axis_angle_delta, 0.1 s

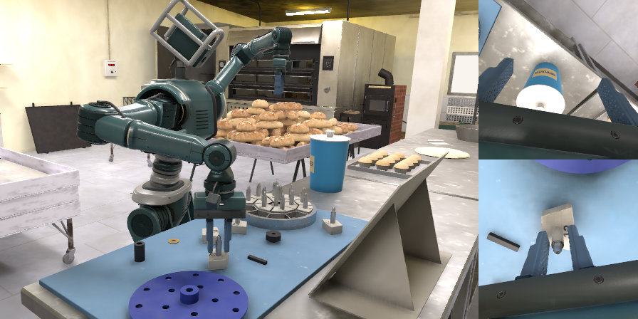R 328 -555 57, 0 0 -100, -94 -33 0, 26. L 356 217 375, 0 0 -100, 0 100 0, 110. Base. Camera 540 -1359 436, -20 96 -21, 98 21 3

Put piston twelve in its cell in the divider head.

right position: 0.1 0.0 -0.5; rotation: -0.28 -0.94 0.17 0.1
left position: 0.0 0.0 0.0
